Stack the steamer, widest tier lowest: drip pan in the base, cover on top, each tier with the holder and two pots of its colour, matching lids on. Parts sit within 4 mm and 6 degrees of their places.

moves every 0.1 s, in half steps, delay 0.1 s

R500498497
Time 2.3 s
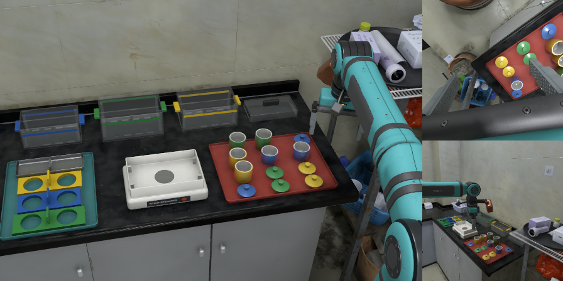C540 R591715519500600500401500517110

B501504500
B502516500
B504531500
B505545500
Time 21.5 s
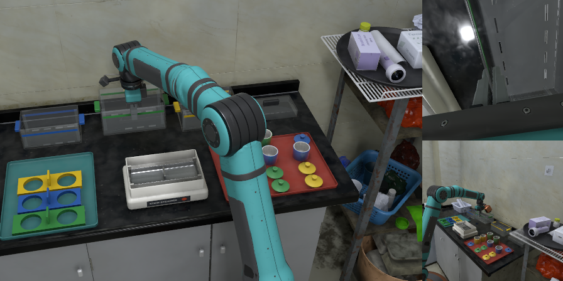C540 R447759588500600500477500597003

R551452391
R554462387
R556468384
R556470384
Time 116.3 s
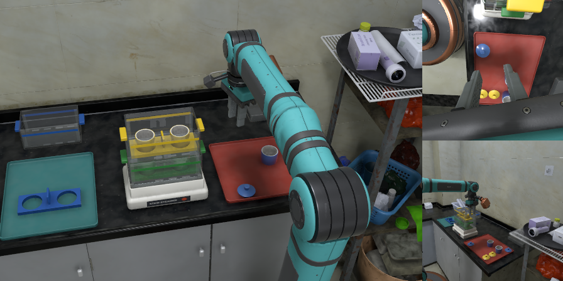C540 R529723540499600499449500586036

R625548508501480498500
R625552508501478498500
R622556508501478498500
R620562509501478498500
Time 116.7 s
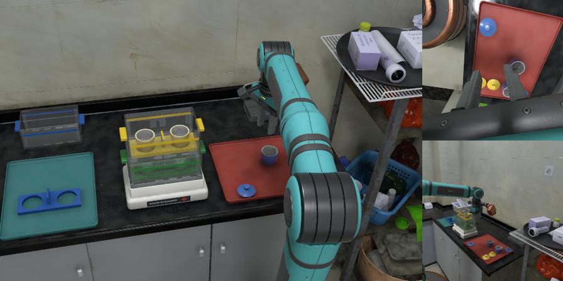C540 R550731542499600500439500579036

R618566507501476498500
R614574507500476497500
R608580507501476496500
R598590507501478498500
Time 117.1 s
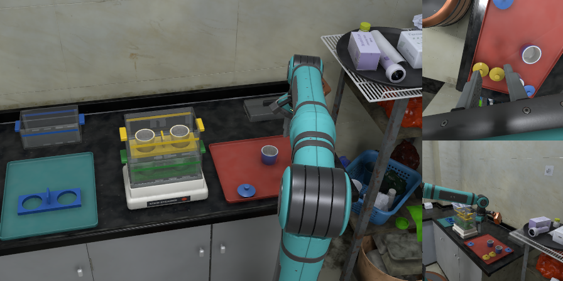C540 R571742544498600500429499570036

R589598505501478498500
R572606505501482498500
R556606503501486498500
R534594501501492498500
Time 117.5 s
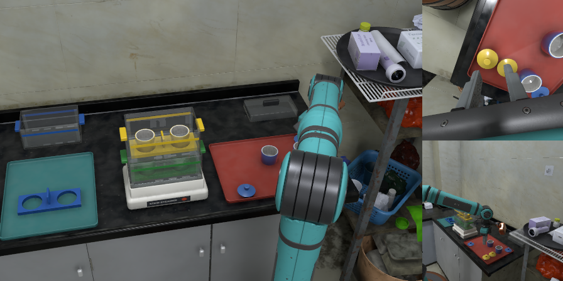C540 R587759545499600500420499560036

R518572499
R506542499501498498500
hold
hold
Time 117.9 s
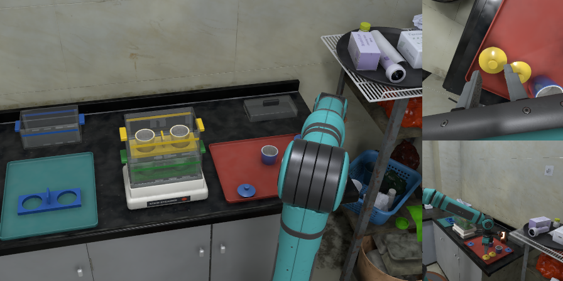C540 R591773546499600500418499557036

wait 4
R498498499
hold
hold
R498508499
R498520499
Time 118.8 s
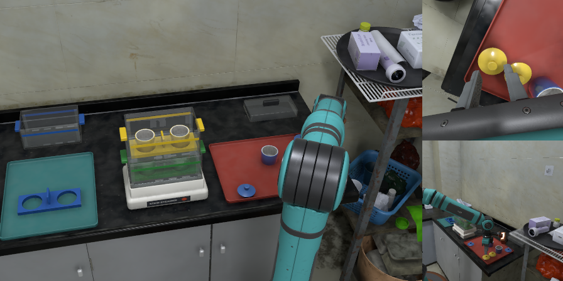C540 R591774546500600500418500557036

R498530499
R498534499
R500530497
R500526497
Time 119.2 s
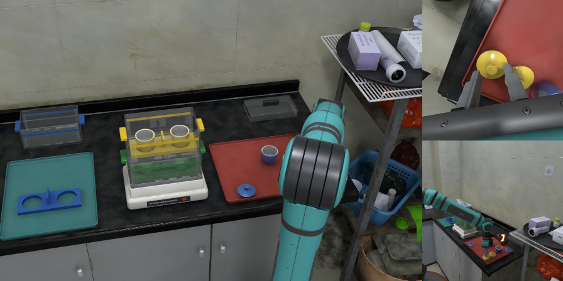C540 R591778546500600500418500557036

R500518497
R498512499
hold
hold
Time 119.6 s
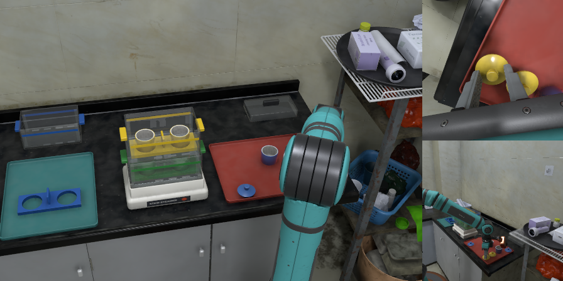C540 R591782546500600500418500557036

hold
R500498497500500500464
hold
hold
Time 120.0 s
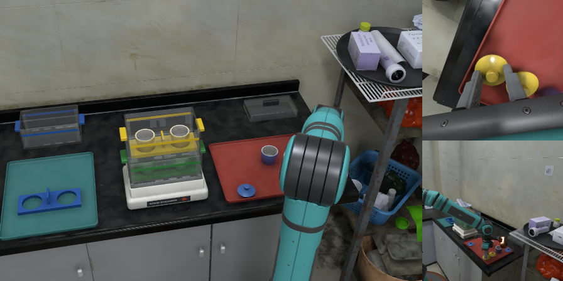C540 R591783546500600500418500557023

hold
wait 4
R498482499
R496460499
R486428499
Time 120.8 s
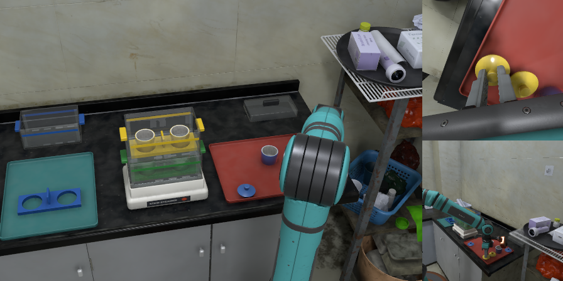C540 R591781546500600500418500557016

R471402498
R450388497
R431388495
R414396494
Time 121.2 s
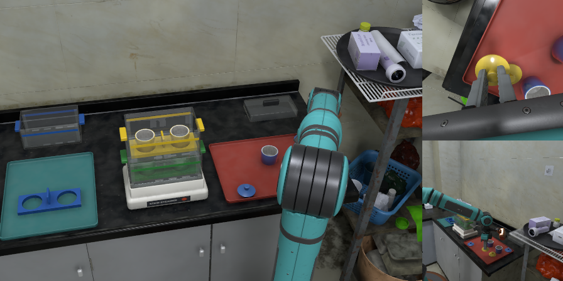C540 R585765545500600500418500557016

R404404494
R395412492
R389418493
R385424492
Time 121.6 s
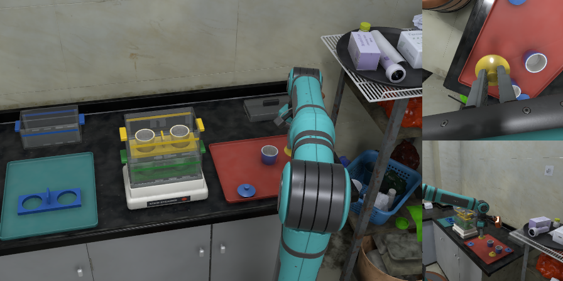C540 R568749544500600500418500557016

R381430494
R379434493
R376434493
R376436493
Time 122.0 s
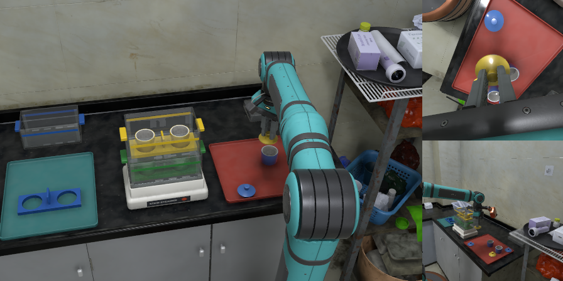C540 R548737543500600500418500557016

R376436493
R376438493
R378438492
R378438492
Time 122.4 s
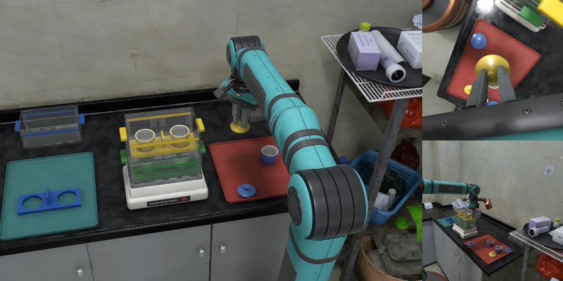C540 R527726542500600500418500557016

R376436493
R376438493
R375444495
R379462493
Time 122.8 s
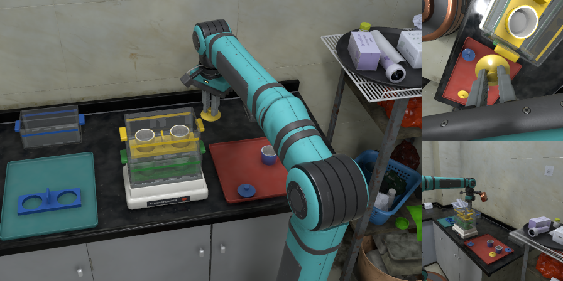C540 R505715541500600500418500557016

R386486493
R418512495
R451528498
R481526498
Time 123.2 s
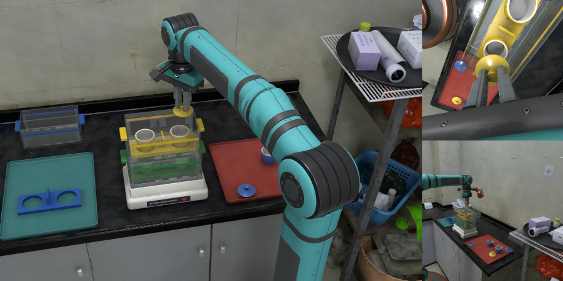C540 R488713541500600500418500557016

hold
hold
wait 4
R502496497
hold
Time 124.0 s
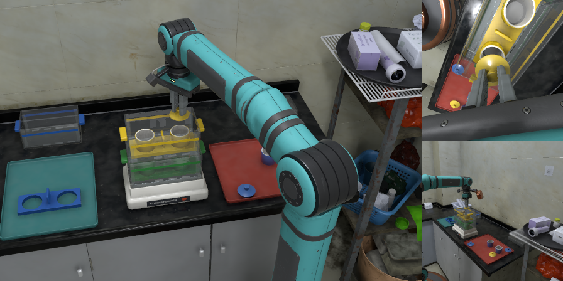C540 R486716540500600500418500557016

hold
R502514497
R502534497
R502550497
R502558497
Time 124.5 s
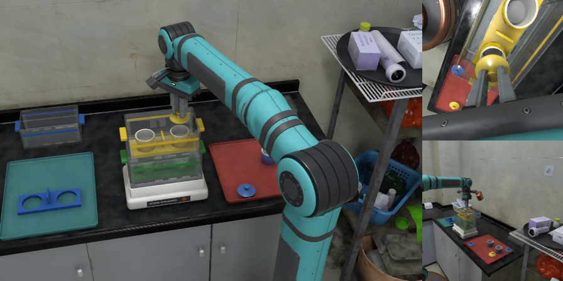C540 R486720540500600500418500557016

R502550497
R502540497
R502528497
R501518498
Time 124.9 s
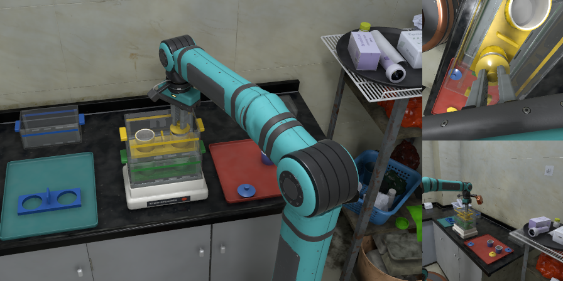C540 R487729540500600500418500557016

R501510498
hold
hold
R501498498500500500511
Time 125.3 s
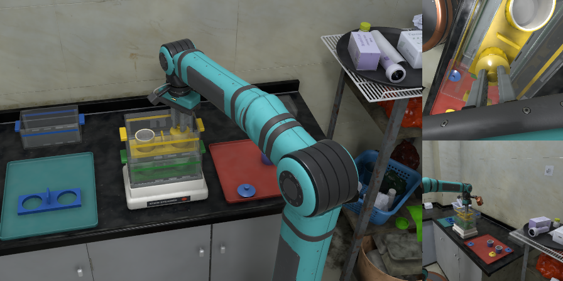C540 R486731540499600500418499557016

hold
hold
R502498497
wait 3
R501478498
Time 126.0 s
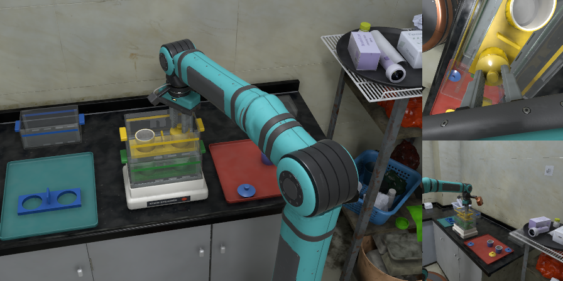C540 R487731540500600500418500557027

R506458499
R524430501
R550418508500500500509
R586438513
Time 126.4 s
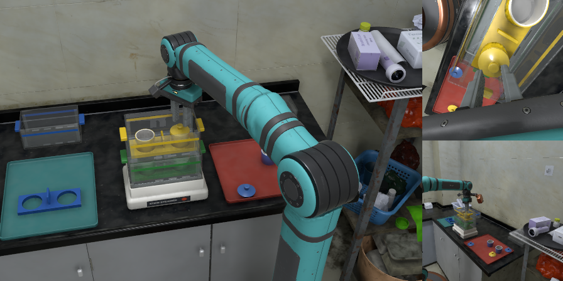C540 R489723541500600500418500557027

R614474519
R627514522
R630538522
R627554522
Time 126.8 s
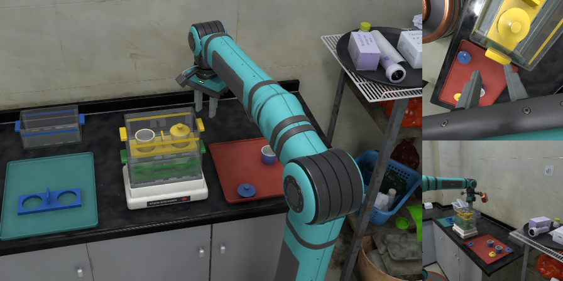C540 R507720544499600500418499557036

R627562522
R624566522
R623570521
R621572520
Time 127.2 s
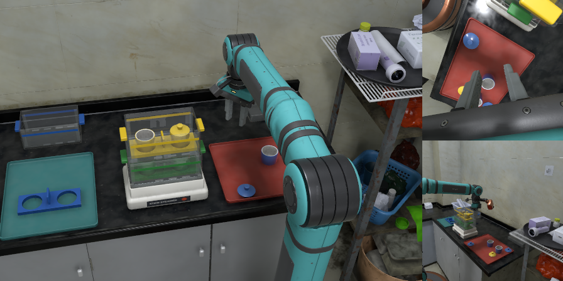C540 R529730549499600500418499557036

R621572520
R623572521
R621572523
R621572523
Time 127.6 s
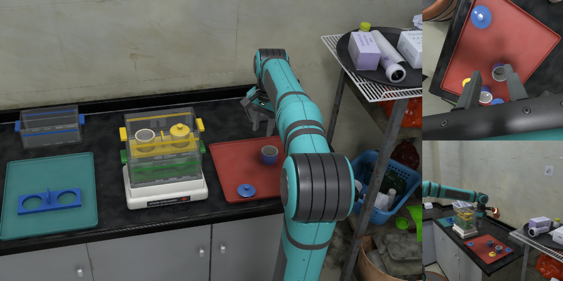C540 R550743553499600500418499557036

R620572521
R621572520
R620572521
R614572519
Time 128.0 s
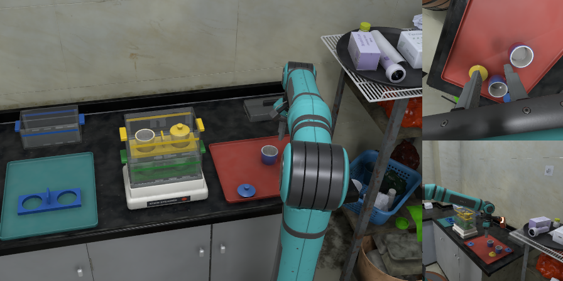C540 R570755557499600500418499557036

R599574518
R571566512
R541554506
R517532501
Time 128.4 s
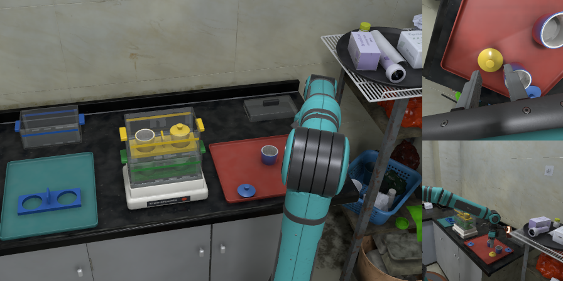C540 R586768560499600500418499557036

R506514499
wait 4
R498498499
R497498500
hold
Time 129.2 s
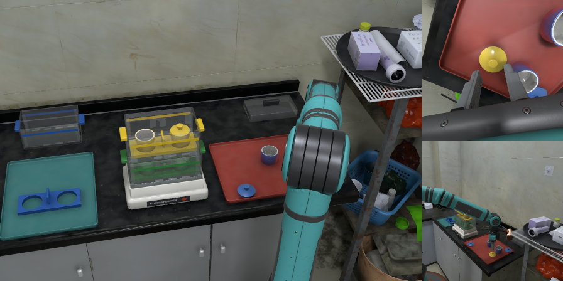C540 R588771560500600500418500557036

hold
hold
R500510497
R500526497
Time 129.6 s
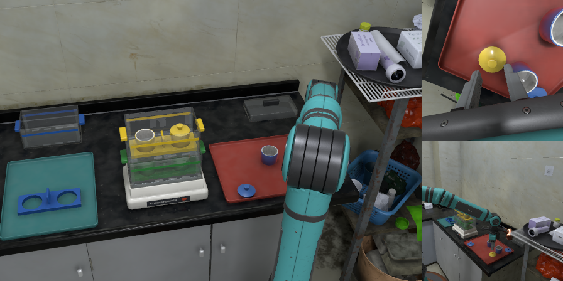C540 R587771560500600500418500557036

R500540497
R498544499
R498540499
R500534500
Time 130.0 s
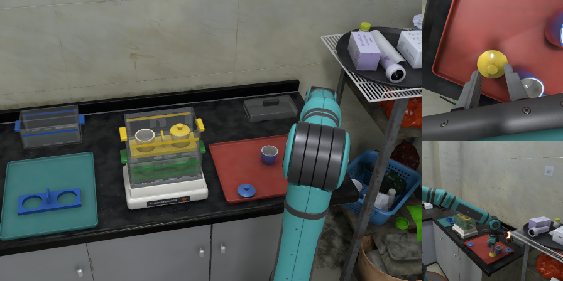C540 R587778560500600500418500557036

R501524498
R500518497
hold
hold
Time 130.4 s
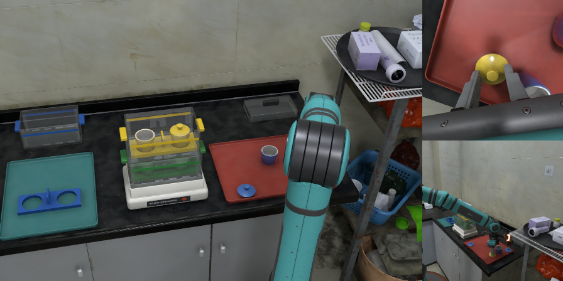C540 R587782560500600500418500557036

R500498500
R500498500500500500464
hold
hold
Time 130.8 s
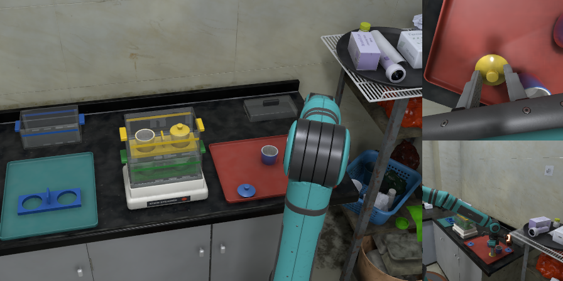C540 R587783560500600500418500557023

hold
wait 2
R498480499
R495458496
R484422495
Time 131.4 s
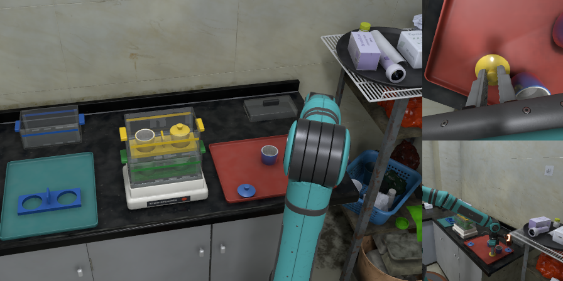C540 R587781560500600500418500557016

R469398491
R449384488
R431384485
R413392481
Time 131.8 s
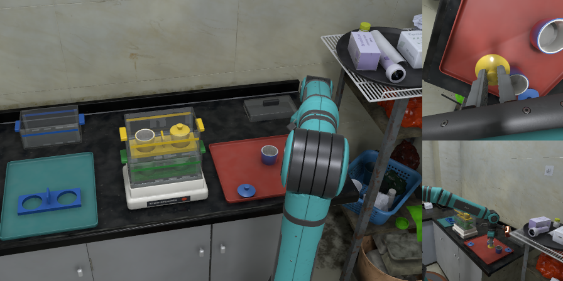C540 R581764559500600500418500557016

R402400480
R394410477
R389416477
R384422477
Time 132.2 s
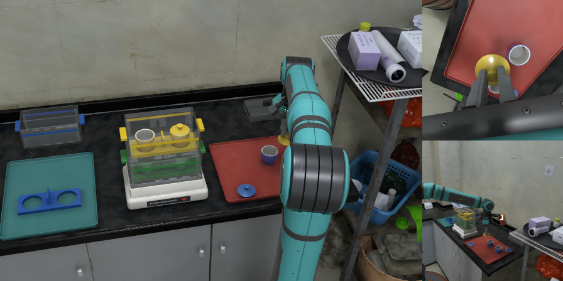C540 R565748556500600500418500557016

R381426474
R378430475
R377430473
R377432473
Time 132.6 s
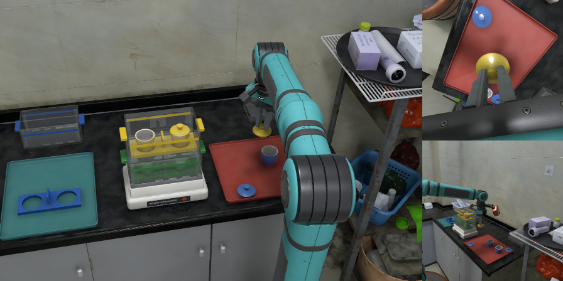C540 R544735551500600500418500557016

R377434473
R377434473
R378434475
R378432475
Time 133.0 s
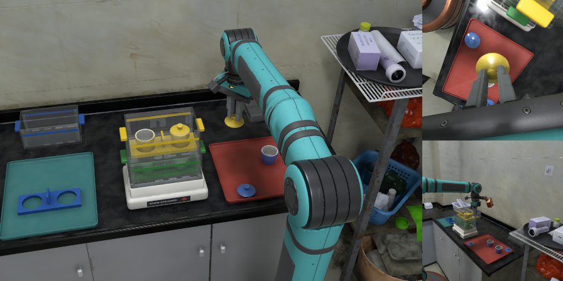C540 R523723547500600500418500557016

R377432473
R375434475
R374438474
R371444474
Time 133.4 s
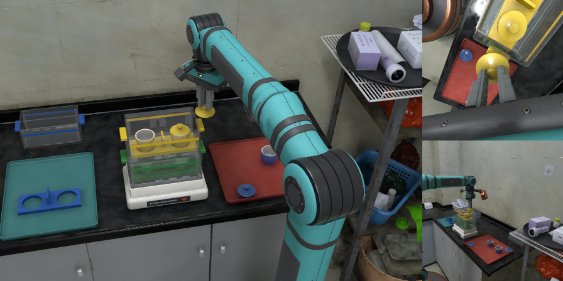C540 R501712543500600500418500557016

R370450473
R367464473
R368482472
R381518474
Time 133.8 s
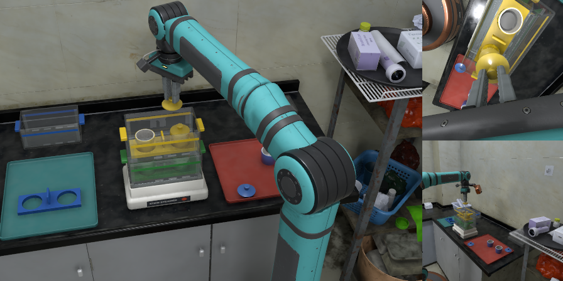C540 R479704538500600500418500557016

R400552479
R435568486
R466564492
R490542497
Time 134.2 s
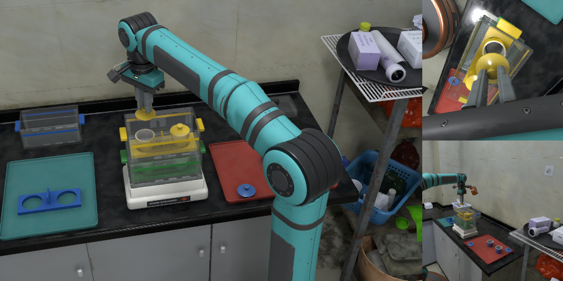C540 R463712535500600500418500557016

hold
R501504498
hold
hold
hold
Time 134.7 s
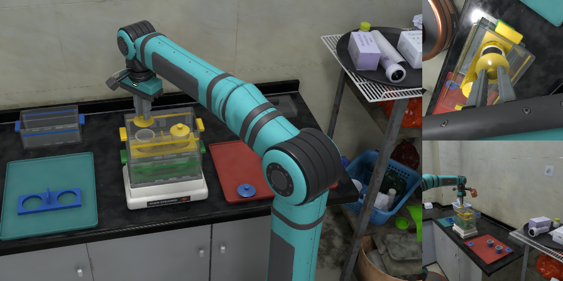C540 R462716535500600500418500557016

hold
hold
R502496497
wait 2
R504496498496500502500
R504496498492500507500
R503496500490500507500
R503500500488500509500
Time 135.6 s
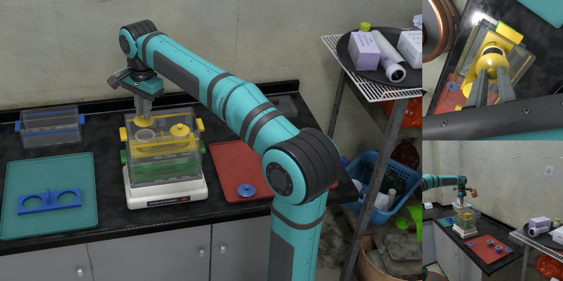C540 R462716535498600497418500557016

R501512498
R502528497
R502542497
R502548497
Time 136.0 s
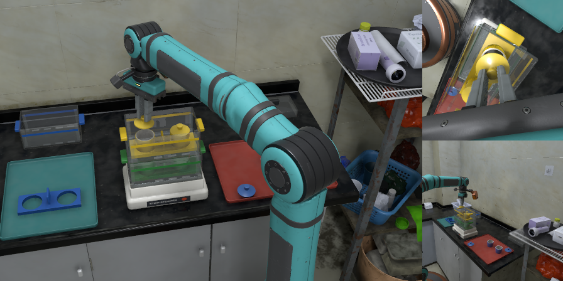C540 R462719535495600492418500557016

R501544498
R501534498
R501524498
R502516497
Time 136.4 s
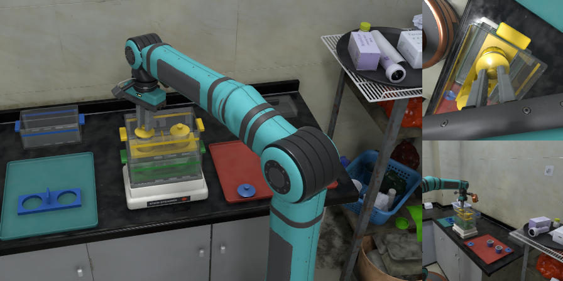C540 R462727535495600492418500557016

hold
hold
hold
hold
R501500498500500500511
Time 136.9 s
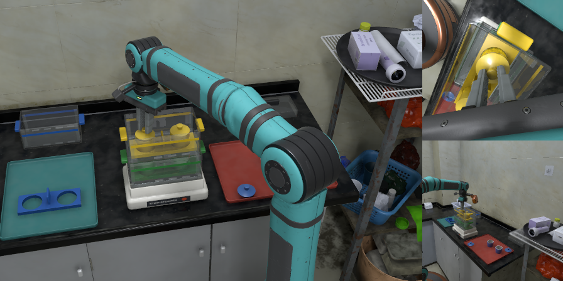C540 R463729535495600493418500557016

hold
hold
hold
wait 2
R501478498
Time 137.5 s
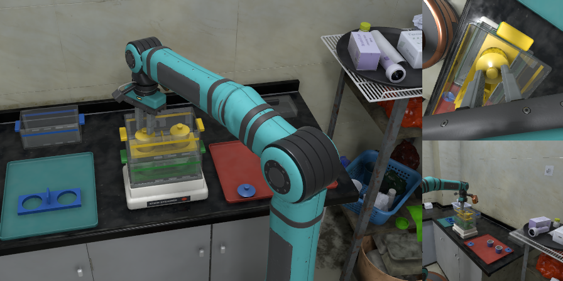C540 R463729535495600493418500557027

R497460500
R477438510500506500500
R453430522500512500540
R421446540498520499540
